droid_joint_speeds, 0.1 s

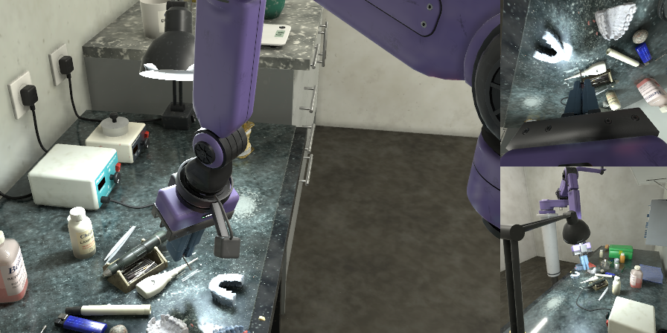R joints -53 65 73 97 -20 -14 18, 519 34 73, 40 0 -91, 16 99 7, 6. Camera 7 426 583, 59 -62 -51, -72 -69 0

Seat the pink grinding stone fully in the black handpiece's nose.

[0.02, -0.27, 0.02, -0.02, 0.23, -0.08, -1.28, 1.00]
